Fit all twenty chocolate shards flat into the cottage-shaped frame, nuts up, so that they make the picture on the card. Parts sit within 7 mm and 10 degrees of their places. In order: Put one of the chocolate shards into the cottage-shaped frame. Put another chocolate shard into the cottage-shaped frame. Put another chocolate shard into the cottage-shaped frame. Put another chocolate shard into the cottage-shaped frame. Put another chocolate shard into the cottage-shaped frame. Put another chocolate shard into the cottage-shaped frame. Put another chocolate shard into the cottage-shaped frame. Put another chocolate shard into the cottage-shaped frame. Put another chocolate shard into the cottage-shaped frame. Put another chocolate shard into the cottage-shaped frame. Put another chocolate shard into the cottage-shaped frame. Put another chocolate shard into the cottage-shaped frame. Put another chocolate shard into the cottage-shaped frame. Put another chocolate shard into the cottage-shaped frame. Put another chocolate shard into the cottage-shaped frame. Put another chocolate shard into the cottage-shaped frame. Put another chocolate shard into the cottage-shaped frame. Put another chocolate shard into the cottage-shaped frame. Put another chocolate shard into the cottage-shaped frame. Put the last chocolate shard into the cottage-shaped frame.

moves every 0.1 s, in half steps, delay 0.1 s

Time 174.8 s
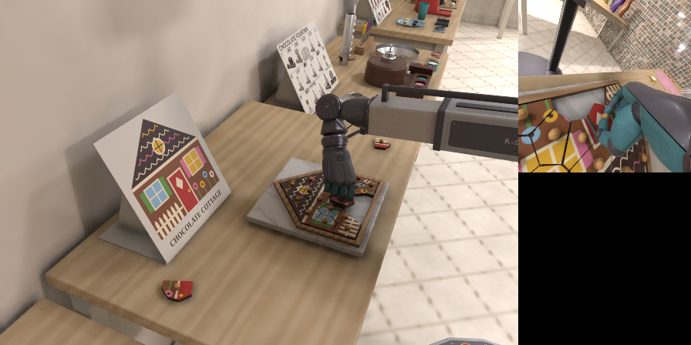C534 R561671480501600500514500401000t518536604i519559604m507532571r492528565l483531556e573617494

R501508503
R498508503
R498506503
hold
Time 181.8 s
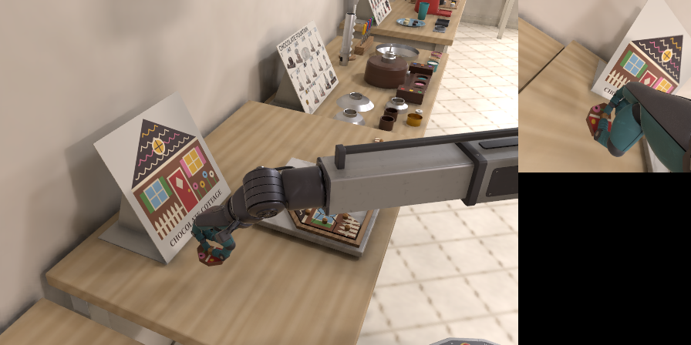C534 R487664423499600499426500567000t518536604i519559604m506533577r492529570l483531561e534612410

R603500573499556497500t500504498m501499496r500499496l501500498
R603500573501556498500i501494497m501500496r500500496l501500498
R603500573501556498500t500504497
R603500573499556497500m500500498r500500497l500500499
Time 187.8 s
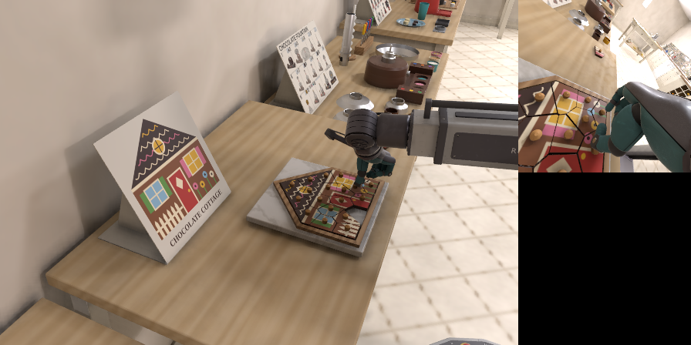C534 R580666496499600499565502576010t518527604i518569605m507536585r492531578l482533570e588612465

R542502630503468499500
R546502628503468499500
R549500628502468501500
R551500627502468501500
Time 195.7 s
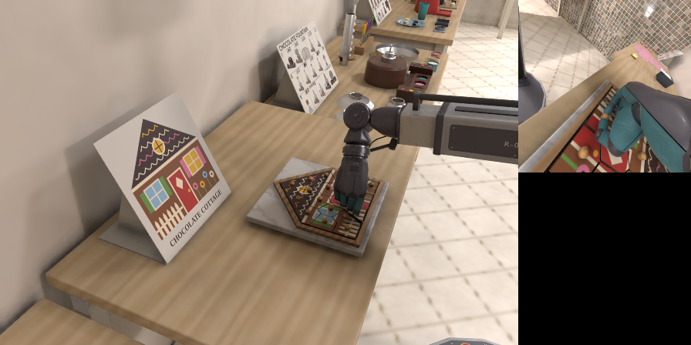C534 R568673469507600499474501403000t517536604i519558604m507532569r493529564l483531556e589619485

hold
hold
R501500503
hold
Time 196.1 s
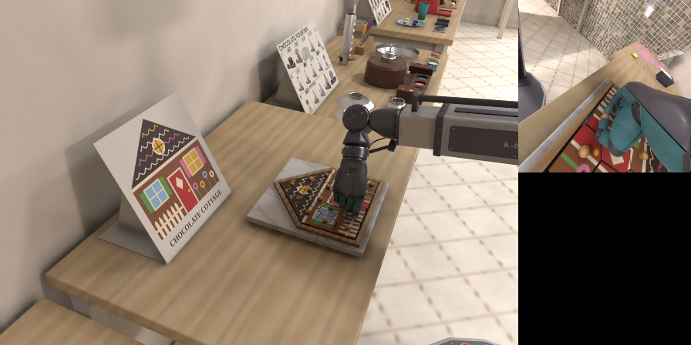C534 R568674469507600499474501403000t517536604i519558604m507532569r493529564l483531556e589619485

hold
hold
R502500501t501502499i501497499
R503502502t500499500i500501500r500500501
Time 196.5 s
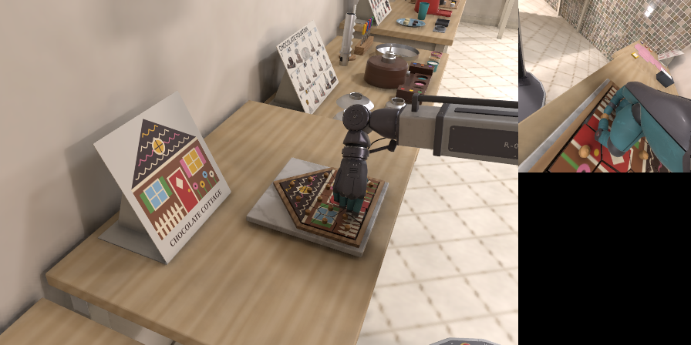C534 R568674469507600499474501403000t517536604i519558604m507532569r493529564l483531556e589619485

Rr500500501
Rr500500499
Rt500499500i500501500r500500499
Rt500498500
R501498503t500494501i499505501m500500501r499500500
R501496503t499490501i498510502m500501508r499500503l500500506
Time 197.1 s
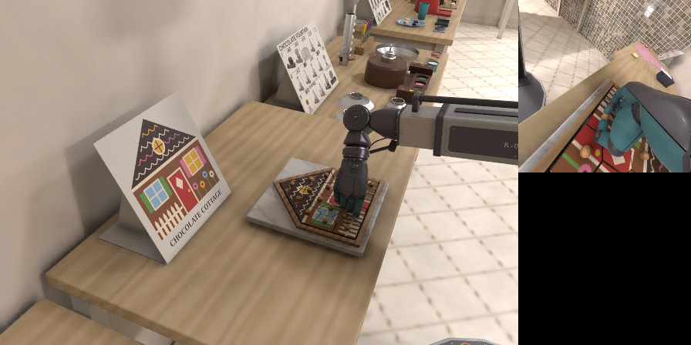C534 R568674469507600499474501403000t517534604i519561604m507532569r493529565l484531556e590619485

R501492503t500493500m500502509r500499506l500499507
R501486503t500498499i499504500m500502509r499502508l499501509
R501476503499500502500i500500499m499503508r499502506l500501505
R502466501499500504500m500501503r499502505l500501503
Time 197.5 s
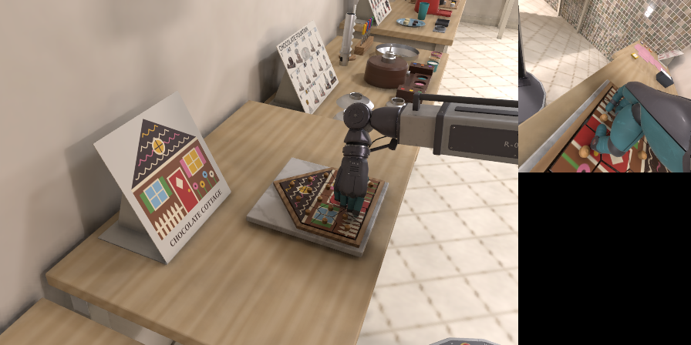C534 R568672470507600499474501403011t517526604i517570606m507534578r492529572l483530563e590618485

R502450501500500507500t500501500i500499500m500501503l500501502
R502438501500500507500m500501503r500501503l500501502
R501442503500500507500l500501505
R501456503500500507500m500501502
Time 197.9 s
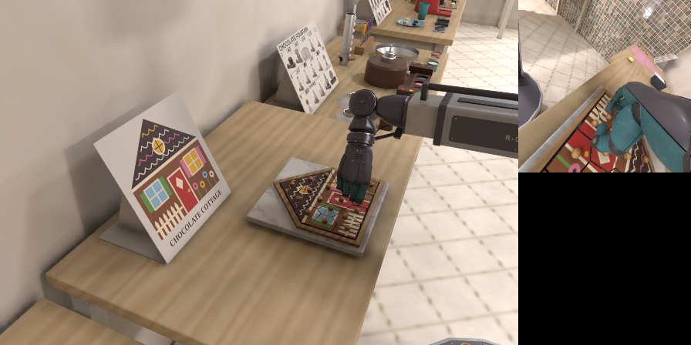C534 R568662469503600499474500404010t517527604i517569605m507536584r491531577l482532567e592610485

R501474503m500500502
hold
hold
hold
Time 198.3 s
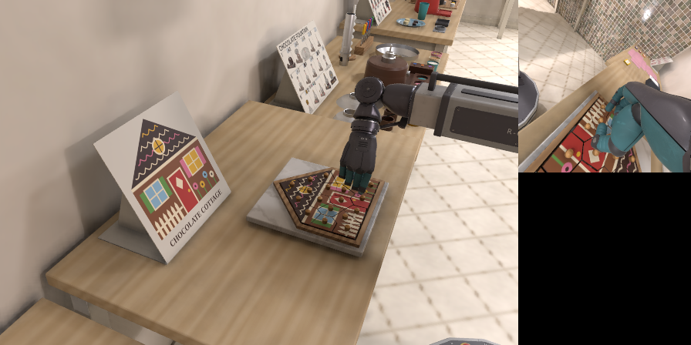C534 R568656470500600500474499404010t517527604i517569605m507536586r491532579l482532570e593605485

R493498495500502500500
R487496487500504500500
R476492471500510500500
R467486460500516500500
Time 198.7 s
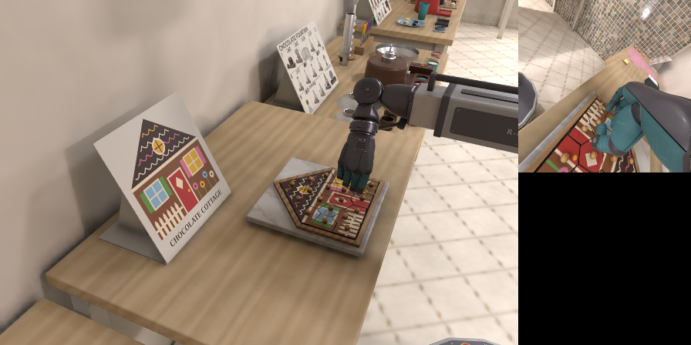C534 R566656467500600500472500404010t517527604i517569605m507536586r491532579l482532570e593605483

R454482447500522500500
R445480436499526502500
R437478426499530502500
R433476421499532502500
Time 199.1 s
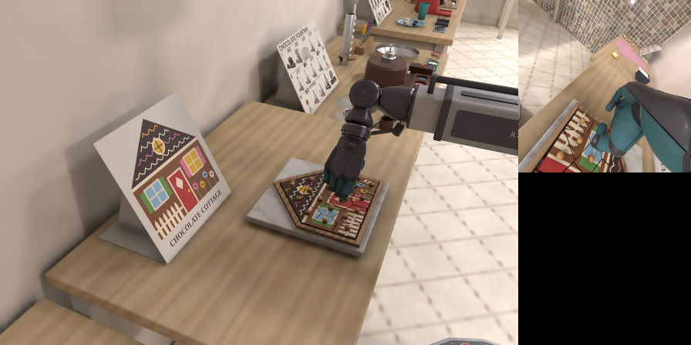C534 R556652455500600500456500410010t517527604i517569605m507536586r491532579l482532570e588602474

R431474419499532502500
R431474419499532502500
R434476423499530502500
R439478429499528502500
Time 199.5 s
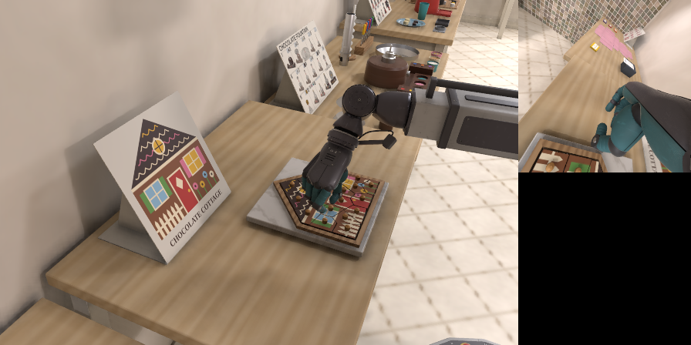C534 R542647438501600500437501422010t517527604i517569605m507536586r491532579l482532570e581598458

R448480441498524503500
R458484452498520503500
R470488465499514502500
R482492480499510502500
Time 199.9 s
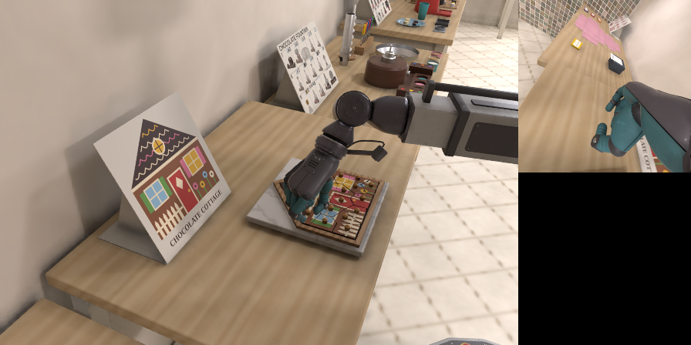C534 R532644426500600500426500432010t517527604i517569605m507536586r491532579l482532570e575595445

R493496493
hold
hold
hold
